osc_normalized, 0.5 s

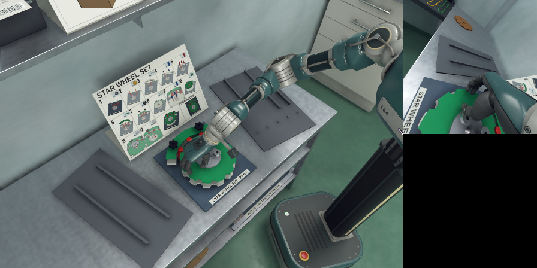R 608 -140 867, 0 -1 -100, 99 15 0, 31, tips 16 26 124, 24 72 126, 6 72 125, -10 40 66, -21 40 59. Base. Camera 719 400 1812, -14 -58 -80, -98 22 1

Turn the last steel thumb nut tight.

[0.005, -0.139, -0.002, 0.000, 0.000, 0.000, 0.18, -0.008, -0.026, 0.005, 0.000, 0.000, 0.000, 0.000, 0.000, 0.000, 0.000, 0.000, 0.000, 0.000, 0.000, 0.000, 0.000, 0.000, 0.000]
